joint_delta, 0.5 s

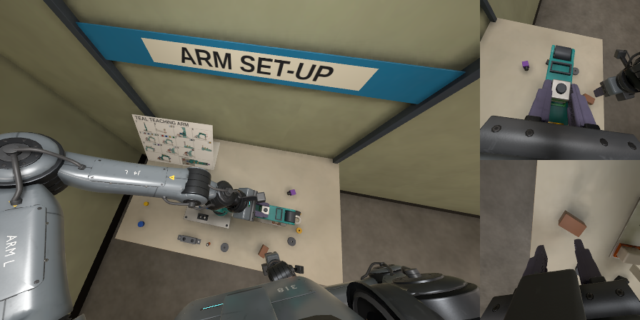R joints -14 34 -89 120 76 -76 -76, 31 -110 874, 0 0 -100, 100 0 0, 45. L joints 94 18 -122 124 -18 -3 -107, 241 -102 1101, -26 -65 -71, -93 37 0, 27. Torso joints 597. Base. Camera 215 -11 1704, 36 -7 -93, -19 -98 0

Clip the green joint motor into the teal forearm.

L479495488482509496479488 B500500500
